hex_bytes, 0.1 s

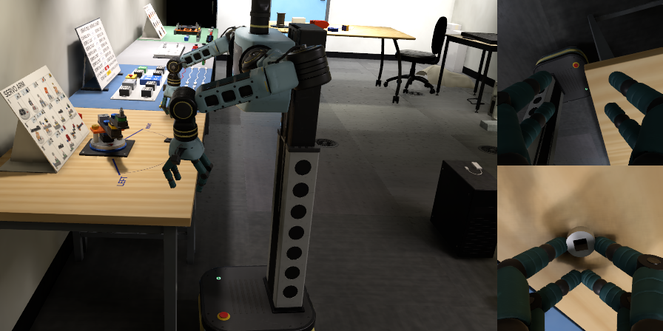R -313 658 2233, -7 100 4, -49 0 -87, 22, tips 19 -18 131, 19 20 131, -19 7 127, -19 -5 127. L -127 539 1214, 4 98 18, -98 0 22, 54, tips 19 35 131, 19 -35 131, -19 -35 131, -19 35 131. Base. Camera 674, 2 37 93, 100 -6 0

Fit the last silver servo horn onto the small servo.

8058297837FD8007E4EF78008008008008008008008008008008008007FC8057FF800800800837800800800800800800800800800800800800800800800
